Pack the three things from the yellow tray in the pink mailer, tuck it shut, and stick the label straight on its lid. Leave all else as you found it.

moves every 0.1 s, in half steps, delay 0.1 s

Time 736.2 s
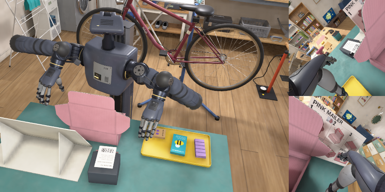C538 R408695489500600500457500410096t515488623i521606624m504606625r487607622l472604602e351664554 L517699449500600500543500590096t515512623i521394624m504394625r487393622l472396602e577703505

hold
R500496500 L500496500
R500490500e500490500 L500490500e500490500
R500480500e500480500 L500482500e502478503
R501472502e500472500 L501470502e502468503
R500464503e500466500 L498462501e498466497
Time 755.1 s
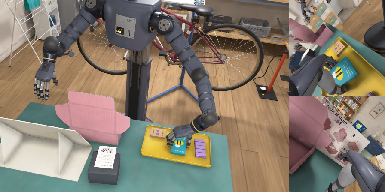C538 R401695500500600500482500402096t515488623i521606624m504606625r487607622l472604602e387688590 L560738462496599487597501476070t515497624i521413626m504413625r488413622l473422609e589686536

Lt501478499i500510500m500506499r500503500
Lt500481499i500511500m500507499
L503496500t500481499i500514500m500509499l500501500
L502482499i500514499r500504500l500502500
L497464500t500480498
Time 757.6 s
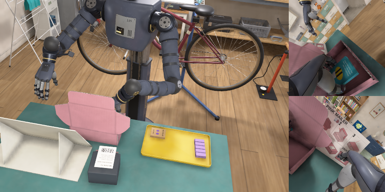C538 R401695500500600500482500402096t515488623i521606624m504606625r487607622l472604602e387688590 L472716479498599486598499482064t515494624i521415625m504415625r487415622l473418609e552696526

L482500503
hold
hold
hold
L500520500
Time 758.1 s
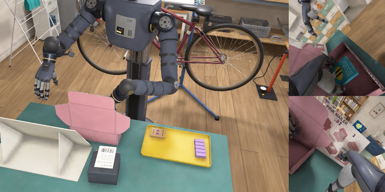C538 R401695500500600500482500402096t515488623i521606624m504606625r487607622l472604602e387688590 L468716479498599486598499482064t515494624i521415625m504415625r487415622l473418609e548696525

L502542499
L504564502
L504574502
L504566502498500501500
L503548500
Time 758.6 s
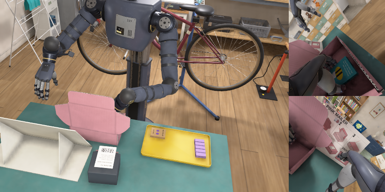C538 R401695500500600500482500402096t515488623i521606624m504606625r487607622l472604602e387688590 L468731479498599487598500482064t515494624i521415625m504415625r487415622l473418609e549700529

L500536500
L500526500
L501514502
hold
hold
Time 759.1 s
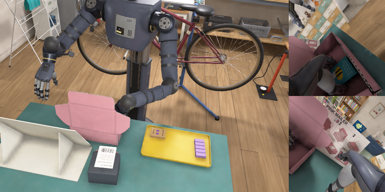C538 R401695500500600500482500402096t515488623i521606624m504606625r487607622l472604602e387688590 L469738479497599486598500482064t515494624i520415625m504415625r487415622l473418609e550702532

Lt500484499i500508500m500505499
L500498500t500495500i500503500m500502500r500501500
L500496500t500501500i500499500m500499500r500499500l500499500
L498492501t500502500i500498500m500498500r500497500l500497500
L500476503t500502500i500496500m500496500r500496500l500496500
L501458504t500503500i500496500m500496500r500495500l500496500
L501438504t500504500i500494500m500494500r500494500l500491498
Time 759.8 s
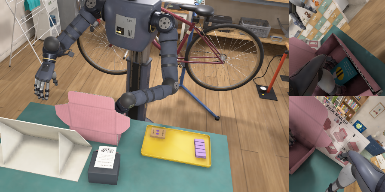C538 R401695500500600500482500402096t515488623i521606624m504606625r487607622l472604602e387688590 L469734480498599486598500482070t515497624i520412625m504412625r487412622l472414609e550701531

L504424505t500502500
L508418504i500498500l500494498
L518424504
L549448498e528490494
L584474491502498499500
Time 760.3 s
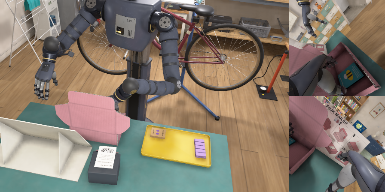C538 R401695500500600500482500402096t515488623i521606624m504606625r487607622l472604602e387688590 L472714481497599485598500482078t515500624i520407625m504407625r487407622l472406607e552697526

L599492487
L600498486i501500500
L600502486
L600504486
L597504486
